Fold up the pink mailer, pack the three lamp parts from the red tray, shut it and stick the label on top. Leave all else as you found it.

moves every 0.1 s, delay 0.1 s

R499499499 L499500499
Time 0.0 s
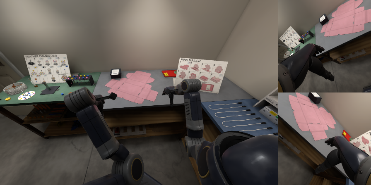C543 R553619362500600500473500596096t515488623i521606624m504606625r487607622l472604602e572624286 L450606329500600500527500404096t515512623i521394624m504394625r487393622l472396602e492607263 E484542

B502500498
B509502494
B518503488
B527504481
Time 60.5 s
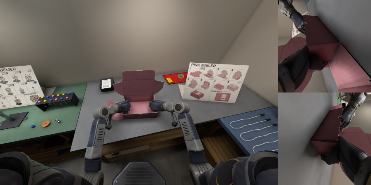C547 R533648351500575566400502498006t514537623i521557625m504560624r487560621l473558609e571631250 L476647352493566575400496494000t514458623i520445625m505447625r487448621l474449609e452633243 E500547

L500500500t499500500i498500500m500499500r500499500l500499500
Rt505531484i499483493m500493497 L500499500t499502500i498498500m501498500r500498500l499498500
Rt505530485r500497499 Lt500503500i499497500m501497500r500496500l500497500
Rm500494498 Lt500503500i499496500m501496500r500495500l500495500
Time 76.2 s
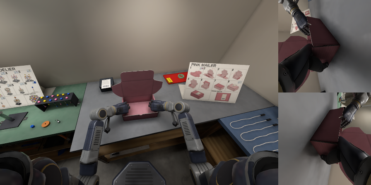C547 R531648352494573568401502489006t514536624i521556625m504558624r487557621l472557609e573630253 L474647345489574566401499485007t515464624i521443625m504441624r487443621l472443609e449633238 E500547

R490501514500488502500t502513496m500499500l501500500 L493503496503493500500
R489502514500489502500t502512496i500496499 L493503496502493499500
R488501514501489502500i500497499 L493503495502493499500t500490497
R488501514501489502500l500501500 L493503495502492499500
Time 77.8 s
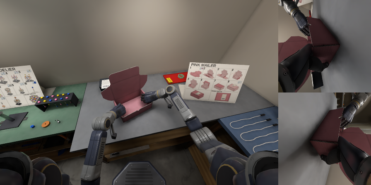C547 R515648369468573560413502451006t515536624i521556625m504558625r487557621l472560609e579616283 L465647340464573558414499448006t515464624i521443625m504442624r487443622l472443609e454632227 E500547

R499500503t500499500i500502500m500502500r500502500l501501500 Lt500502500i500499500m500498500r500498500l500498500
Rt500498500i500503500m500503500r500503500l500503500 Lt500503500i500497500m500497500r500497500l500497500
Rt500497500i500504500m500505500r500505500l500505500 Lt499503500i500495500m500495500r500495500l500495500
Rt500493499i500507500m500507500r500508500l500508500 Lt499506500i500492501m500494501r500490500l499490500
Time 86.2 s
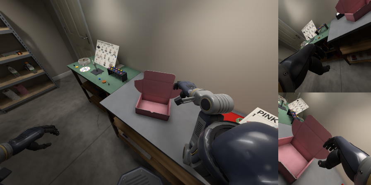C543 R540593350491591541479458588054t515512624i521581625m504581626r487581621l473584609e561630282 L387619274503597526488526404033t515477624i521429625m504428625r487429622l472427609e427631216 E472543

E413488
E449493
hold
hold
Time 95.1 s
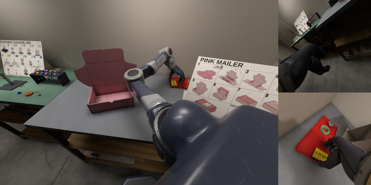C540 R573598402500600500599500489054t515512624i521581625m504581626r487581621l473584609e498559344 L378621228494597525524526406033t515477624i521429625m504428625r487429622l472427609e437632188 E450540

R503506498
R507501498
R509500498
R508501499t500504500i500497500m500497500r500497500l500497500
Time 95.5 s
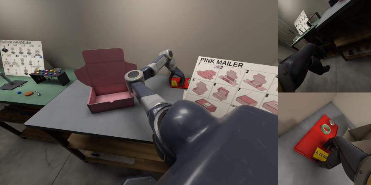C540 R576600402500600500599500489055t515511624i521581625m504581626r487581621l473584609e499562344 L378621228494597525524526406033t515477624i521429625m504428625r487429622l472427609e438632188 E450540

R506503499t500506500i500498500m500498500r500494500l500494500
R504505499t501510499i500496500m500498499
R502505499t501511499
Rt501508500i500499500
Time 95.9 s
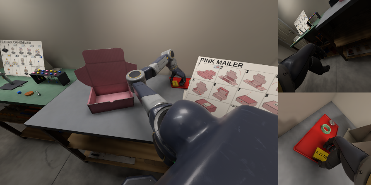C540 R577601402499600501599501489049t515514624i521577625m504579625r487576621l473578609e500562345 L378621228494597525524526407033t515477624i521429625m504428625r487429622l472427609e438632188 E450540

R502505499499500499500t501507500i500499500
Rt501507500
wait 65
R498504500
R495502500
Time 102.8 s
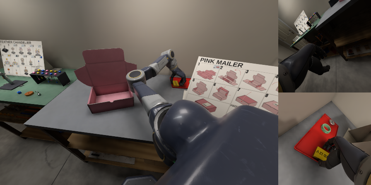C540 R577601402499600500599501489048t515515624i521577625m504579625r487576621l473578609e500562345 L378621228494597525524526407033t515477624i521429625m504428625r487429622l472427609e438632188 E450540

R494502500
R494502500
R495501500
R497500500
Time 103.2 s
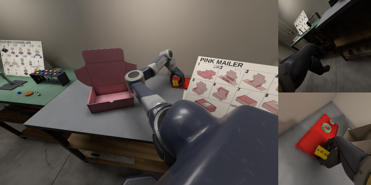C540 R574600402500600500599500489040t515522623i521577625m504579625r487576621l473578609e499562344 L378621228494597525524526406033t515477624i521429625m504428625r487429622l472427609e437632188 E450540

Rt500503500i500495500m500495500r500495500l500494500
hold
Rt500504500i500495500m500495500r500495500
Rt500505499i500495499m500497500r501499500l500497500
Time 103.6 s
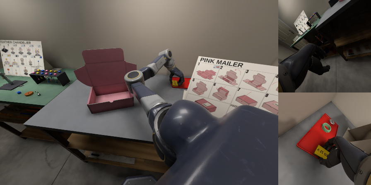C540 R574600402500600500599500489037t515523624i521575625m504575625r487573622l473574609e498562344 L378621228494597525524526406033t515477624i521429625m504428625r487429622l472427609e437632188 E450540

Rt500507499m500497500
Rl500498500
Rr500499500
Rt500506499
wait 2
R498500500
R495500500
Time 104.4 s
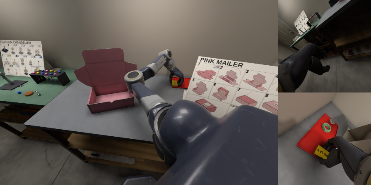C540 R573600402500600500599500489036t515523624i521574625m504574625r488573622l473570609e498562344 L378621228494597525524526406033t515477624i521429625m504428625r487429622l472427609e437632188 E450540

R494500500
R494496500500499500500
R496477499500496500500e495485497
R497458497501494500500e495475497
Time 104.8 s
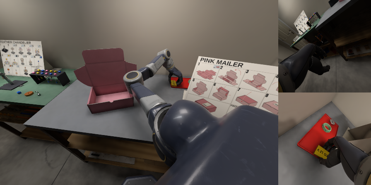C540 R571599402500600499600500491036t515523624i521574625m504574625r488573622l473570609e496560343 L378621228494597525524526406033t515477624i521429625m504428625r487429622l472427609e437633188 E450540

R493455494501492500500e491477494
R486463490500489500500e483480489
R476472484500483500500
R467480479500477500500
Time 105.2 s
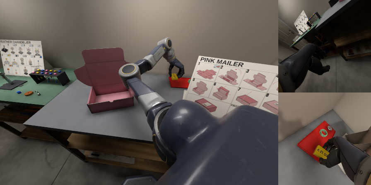C540 R566581400500600500600500507036t515523624i521574625m504574625r488573622l473570609e488550338 L378620228493597525524526406033t515477624i521429625m504428625r487429622l472427609e437632188 E450540

R460486475500474499500
R457490472500474499500e458487459
R457493472499475500500e463485456
R457494472499475500500e469484454
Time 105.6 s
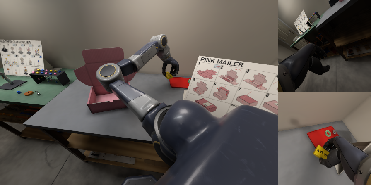C540 R548575389500600501590499544036t515523624i521574625m504574625r488573622l473570609e470544320 L378621228494597525524526406033t515477624i521429625m504428625r487429622l472427609e437632188 E450540

R457494473500474500500e474485452
R457493473500474500500e479485451
R457494474499475500500e484488453
R456495476499475500500e486500459
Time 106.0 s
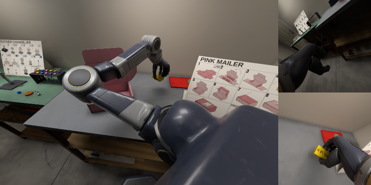C540 R531573378500600501569499572036t515523624i521574625m504574625r488573622l473570609e462539303 L378621228494597525524526406033t515477624i521429625m504428625r487429622l472427609e437632188 E450540

R455497479499478500500e488506462
R454498482499482500500
R453498484500485501500e491515467
R452499485500486501500t501507499e492522472
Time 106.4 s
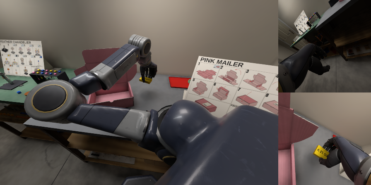C540 R510572369501600500541499591036t515523624i521574625m504574625r488573622l473570609e456540285 L378621228494597525524526406033t515477624i521429625m504428625r487429622l472427609e437632188 E450540

R452500486499486500500e495516471
R452500487499486500500e498508469
R451500487500486501500e501504471
R451500487500486501500
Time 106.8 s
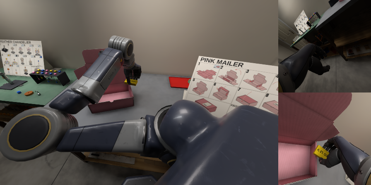C540 R485572362501600500518499598036t516523624i521574625m504574625r488573622l473570609e454547268 L379621228494597525524526406033t515477624i521429625m504428625r487429622l472427609e437632188 E450540

R452500486499486501500
R452500487499486501500
R453500487500486500500e500515488
R454501487500486500500
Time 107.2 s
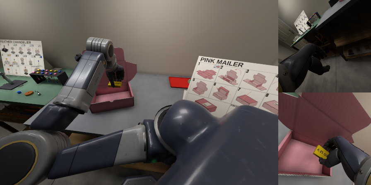C540 R463572356500600500496500600036t516523624i521574625m504574625r488573622l473570609e454552260 L379621228494597525524526406033t515477624i521429625m504428625r487429622l472427609e437632188 E450540

R461508489500488501500
R471517492500490501500
R483529495
R492538498e501521491
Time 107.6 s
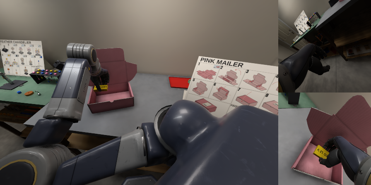C540 R447577352501600500479500598036t516523624i521574625m504574625r488573622l473570609e455558256 L379621228494597525524526407033t515477624i521429625m504428625r487429622l472427609e438632188 E450540

R498542500500500501500
R501540500
R503529500
R502517500
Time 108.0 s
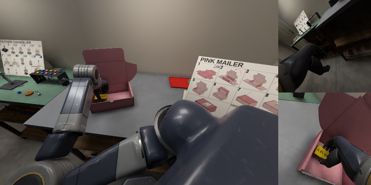C540 R445595351500600500478500598036t516523624i521574625m504574625r488573622l473570609e456568253 L379621228494597525524526407033t515477624i521429625m504428625r487429622l472427609e438632188 E450540

R501512500
R501510500e501503498
R502506500
R502502500
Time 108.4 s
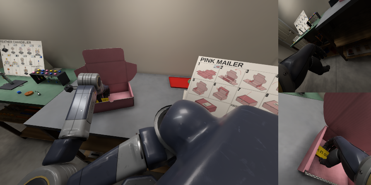C540 R445601351500600500478500598036t516523624i521574625m504574625r488573622l473570609e457570252 L379621228494597525524526406033t515477624i521429625m504428625r487429622l472427609e438632188 E450540

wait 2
Rt500503500i500498500m500499500
Rt499500500i499500500m500499500r500499500
Rt500499500i500502500m500502500r500502500l500502500
Rt500497500i500503500m500503500r500503500l500503500
Rt500496500i500504500m500505500r500505500l500505500
Rt500494500i500504500m500504500r500507500l500509500
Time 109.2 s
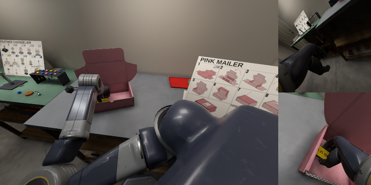C540 R446601351500600500479500598041t516520624i521576625m504576625r488575622l473572609e457570252 L379621228494597525524526407033t515477624i521429625m504428625r487429622l472427609e438632188 E450540

Rm500503500r500505500
Rt499496500l500506500
hold
hold
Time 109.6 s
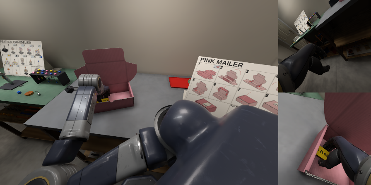C540 R446601351500600500479500598050t515514624i521580625m504580625r488580622l473582609e457570252 L379621228494597525524526407033t515477624i521429625m504428625r487429622l472427609e438632188 E450540

R501487499
R501465498
R502452497e496472505
R503449497e498469505
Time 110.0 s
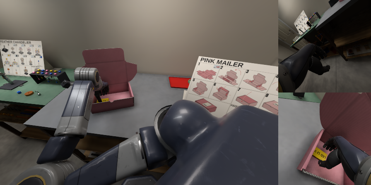C540 R446591351500600500479500598051t515514624i521580625m504580625r488580622l473582609e456566252 L379621228494597525524526407033t515477624i521429625m504428625r487429622l472427609e438632188 E450540

R510455499500501499500t500499500i500501500m500501500r500501500l500502500 Le501499501
R520466503499502498500
R531479507499504498500t500497500i500503500m500503500r500503500l500503500
R542490510499507497500
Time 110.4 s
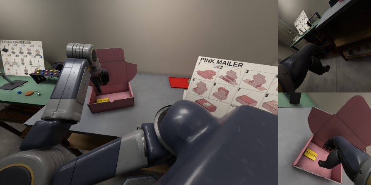C540 R452573351502600500481501598052t515513624i521580625m504580625r488581622l473584609e455554255 L379621228494597525524526407033t515477624i521429625m504428625r487429622l472427609e437632188 E450540

R548496513499508497500t500496500i500504500m500504500r500504500l500503500
R550499514499508497500
R552500514500508496500t500496500i500504500m500504500r500504500l500503500e497495522
R552500514500508496500e498493524
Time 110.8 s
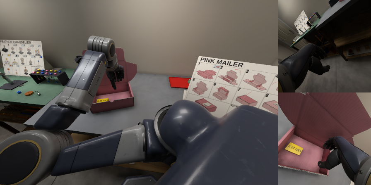C540 R476572357507600498495502600061t515509624i521585625m504585625r487586622l473588609e454550266 L379621228494597525524526406033t515477624i521429625m504428625r487429622l472427609e438632188 E450540

R551500514499509496500t500496500i500504500m500504500r500504500l500503500e499492528
R551500514499509496500e501491531
R551500514499508496500t500496500i500504500m500504500r500503500l500503499
R551500513499508496500
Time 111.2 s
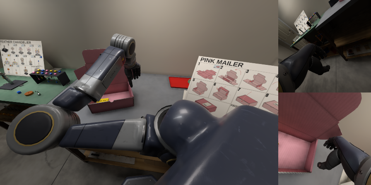C540 R496572363512599495507504600068t515506624i521589625m504588625r487589622l473591609e454547276 L378621228494597525524526407033t515477624i521429625m504428625r487429622l472427609e438632188 E450540

R551500514499508496500t500496500i500503500m500504500r500503500l500503499
R550501517500508496500e509493538
R548502519500510495500e511496538
R547503521499513494500e512503540
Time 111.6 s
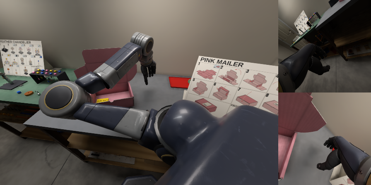C540 R521572371518598492522504597076t515502624i521592625m504593625r487592622l473594607e458543297 L378621228494597525524526407033t515477624i521429625m504428625r487429622l472427609e437632188 E450540

R547504523499514494500e515507542
R546505525499514494500e518512543
R545505526499514493500e520515541
R545506526499515493500e523515539
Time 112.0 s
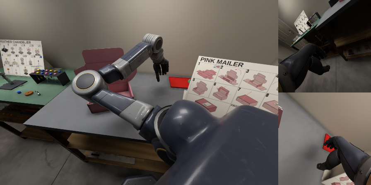C540 R541574381525596484543504590076t515501624i521592625m504593625r487593622l473594607e466547316 L378621228494597525524526407033t515477624i521429625m504428625r487429622l472427609e437632188 E450540

R546506526499515493500e527514538
R546506526499514493500e530515536
R546506524500513494500e533516534
R546507522500513494500e537514532
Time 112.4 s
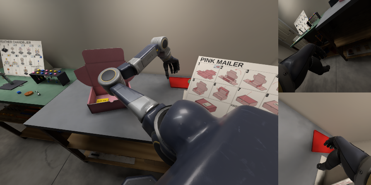C540 R562577393530592476562500578076t515501624i521592625m504593625r487593622l473594607e480554333 L378621228494597525524526406033t515477624i521429625m504428625r487429622l472427609e438632188 E450540

R547508520500511495500e536510526
R547510517500507497500
R548510515500505497500
R549511513500505497500
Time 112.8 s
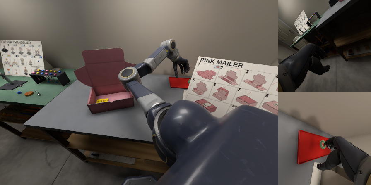C540 R580581400531590471571497570076t515501624i521592625m504593625r487593622l473594607e493557341 L378621228494597525524526406033t515477624i521429625m504428625r487429622l472427609e438632188 E450540

R549511513500505498500
R549511513500504498500e546503512 Le499501500
R538509509501503498500e535502507
R517503503e514501502
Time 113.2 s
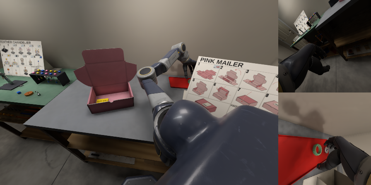C540 R603587406532589468577495564076t515501624i521592625m504593625r487593622l473594607e517559349 L378621227494597525524526406033t515477624i521429625m504428625r487429622l472427609e437632188 E450540

hold
hold
R500498499
R501499499500500500500
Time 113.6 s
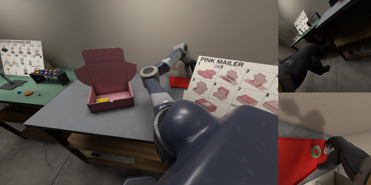C540 R604586406533589468577495564076t515501624i521592625m504593625r487593622l473594607e517559349 L378620228494597525524526406033t515477624i521429625m504428625r487429622l472427609e437632188 E450540

hold
R507506499
R519519499
R522526499m500499500
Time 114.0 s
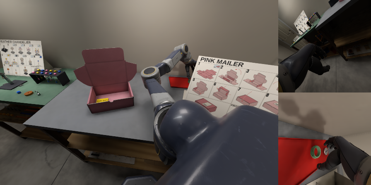C540 R608590407533589468577495564076t515501624i521592625m504593625r487593622l473594607e521561350 L378620228494597525524526406033t515477624i521429625m504428625r487429622l472427609e437632188 E450540

R515524498
R506519499t500503500i500498500r500499500l500499500
R501516499t500508500i500496500m500498500
R500512499t500501500i500499500
